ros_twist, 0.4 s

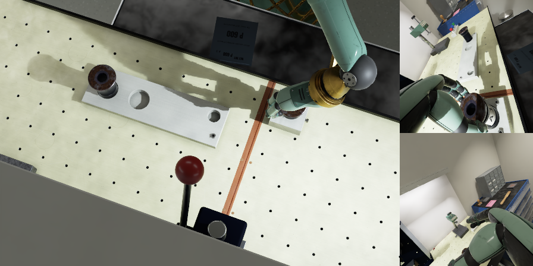R 337 113 440, 23 91 -36, 96 -28 -9, 81, tips 13 -10 103, 18 89 104, 3 90 105. L 296 504 84, -12 -8 -99, -98 19 10, 43, tips 15 -7 105, 18 -64 105, 3 -62 105. Camera 573 786 1182, -9 -27 -96, -91 42 -3

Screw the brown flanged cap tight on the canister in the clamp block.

right_twist: {linear: {x: 0.001, y: 0.000, z: 0.000}, angular: {x: 0.00, y: 0.00, z: 0.00}}
right_gripper: {position: 0.081}
right_thumb: {thumb_x: 0.000, thumb_y: 0.000, thumb_z: 0.000}
right_index: {index_x: 0.000, index_y: 0.000, index_z: 0.000}
right_middle: {middle_x: 0.000, middle_y: 0.000, middle_z: 0.000}
left_twist: {linear: {x: -0.001, y: -0.002, z: -0.001}, angular: {x: -0.07, y: -0.05, z: -0.61}}
left_gripper: {position: 0.028}
left_thumb: {thumb_x: -0.003, thumb_y: 0.000, thumb_z: -0.002}
left_index: {index_x: 0.001, index_y: -0.004, index_z: 0.001}
left_middle: {middle_x: 0.000, middle_y: 0.000, middle_z: 0.000}
